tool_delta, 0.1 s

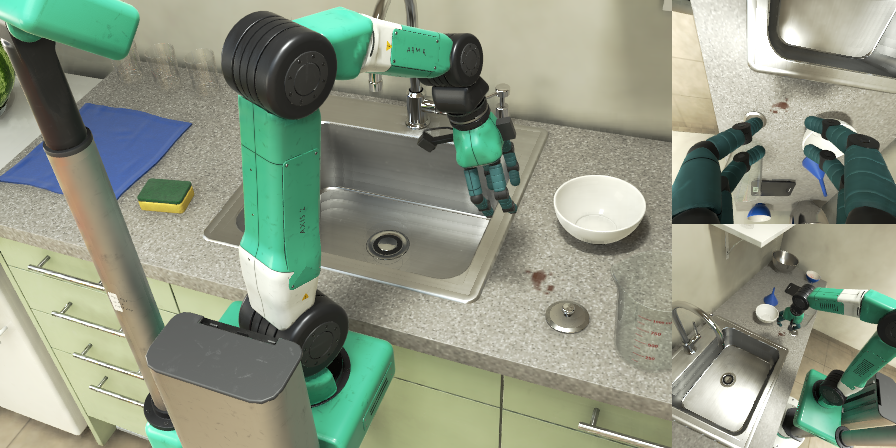R 163 827 972, 30 95 -4, 23 -4 97, 46, tips 18 -31 147, 18 31 147, -18 31 147, -18 -31 147. Camera 1917, -7 66 75, 99 11 0

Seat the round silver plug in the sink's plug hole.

R462470535508494517501t500500500i500500500m500500500r500500500
